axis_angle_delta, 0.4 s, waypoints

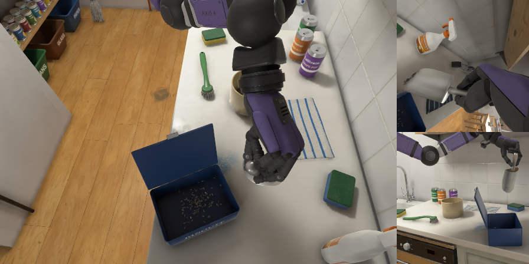R 576 415 323, 39 -31 -87, 67 74 4, 10, tips 16 33 122, 24 58 122, 7 58 123, -8 29 64, -17 31 57. Base. Camera 749 343 710, -53 -7 -85, -10 99 -3

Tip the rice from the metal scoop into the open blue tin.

position: 0.0 0.0 0.0; gripper: 0.0; thumb: 0.4 2.1 -0.8; index: -0.2 -1.1 -0.4; middle: -0.1 -0.8 -0.3; ring: 0.0 0.0 -0.1; little: 0.1 0.0 0.1
base: -0.3 0.0 0.0
